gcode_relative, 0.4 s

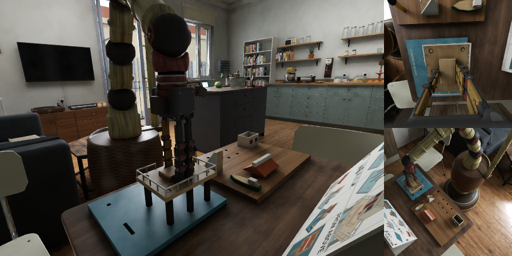R 642 -65 867, 0 0 -100, 99 13 0, 43. Camera 1006 -272 1062, -79 56 -25, 58 81 -3

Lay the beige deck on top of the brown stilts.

G91 G1 X0.2 Y0.5 Z-0.1 A0.3 B-0.1 C0.0 S57.5
